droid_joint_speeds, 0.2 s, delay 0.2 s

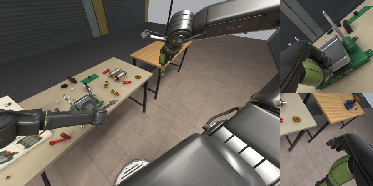R joints -6 132 17 125 -90 67 -93, 413 -337 1151, 1 0 -100, 82 -57 0, 96, tips 15 -12 123, 21 106 124, 4 106 125, -13 107 122, -28 104 102. L joints 87 11 -126 94 -154 89 -50, 561 86 873, 41 19 -89, -82 -35 -45, 0, tips 16 -41 123, 25 -53 125, 7 -52 125, -10 -43 56, -22 -42 51. Torso joints 449. Base. Head -28 47. Camera 94 -39 1417, 60 -32 -73, -47 -88 0

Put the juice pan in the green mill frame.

[0.00, 0.00, 0.00, 0.00, 0.00, 0.00, 0.00, 0.00, 0.000, 0.000, 0.000, 0.000, 0.000, 0.000, 0.000, 0.000, 0.000, 0.000, 0.000, 0.000, 0.000, 0.000, 0.000, -0.03, 0.02, -0.03, -0.16, -0.03, -0.16, -0.04, 1.00, 0.000, 0.000, 0.000, 0.000, 0.000, 0.000, 0.000, 0.000, 0.000, 0.000, 0.000, 0.000, 0.000, 0.000, 0.000, 0.000, 0.000, 0.000, 0.00, 0.00, 0.00]
